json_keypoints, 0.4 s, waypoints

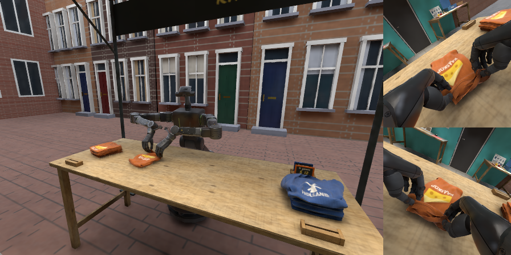R 490 -131 44, 7 26 -96, 99 -10 4, 0, tips 17 44 122, 21 58 125, 4 57 124, -12 54 122, -28 56 109. L 518 -20 42, -6 -27 -96, -94 34 -4, 4, tips 16 -41 122, 21 -59 125, 4 -60 125, -12 -61 121, -28 -57 109. Base. Camera 1568 746 545, -88 -41 -22, -42 91 0
{"right": {"points": [482.2, -162.1, 159.9, 480.4, -130.1, 43.8, 500.3, -132.1, 44.7], "thumb": [16.6, 43.7, 121.6], "index": [21.1, 58.2, 124.9], "middle": [4.5, 56.7, 124.1], "ring": [-12.5, 53.9, 121.9], "little": [-27.6, 56.1, 109.3]}, "left": {"points": [524.5, 11.7, 157.3, 506.6, -16.1, 41.4, 528.7, -24.2, 42.3], "thumb": [16.3, -41.0, 122.3], "index": [20.7, -59.4, 125.2], "middle": [4.3, -59.6, 125.1], "ring": [-12.3, -60.7, 121.1], "little": [-28.0, -56.9, 109.3]}, "base": [0.0, 0.0, 0.000]}

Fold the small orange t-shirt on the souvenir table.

{"right": {"points": [501.3, -168.2, 188.3, 503.5, -136.9, 72.1, 523.3, -138.9, 73.6], "thumb": [16.2, 46.5, 121.1], "index": [20.7, 52.6, 124.1], "middle": [4.5, 55.8, 123.5], "ring": [-12.5, 53.1, 121.9], "little": [-27.6, 55.1, 109.3]}, "left": {"points": [544.2, 7.5, 187.3, 532.3, -21.4, 71.0, 551.1, -28.3, 72.5], "thumb": [16.3, -45.0, 121.3], "index": [21.0, -53.7, 123.9], "middle": [4.3, -56.6, 124.1], "ring": [-12.3, -60.8, 122.1], "little": [-27.0, -55.6, 109.3]}}
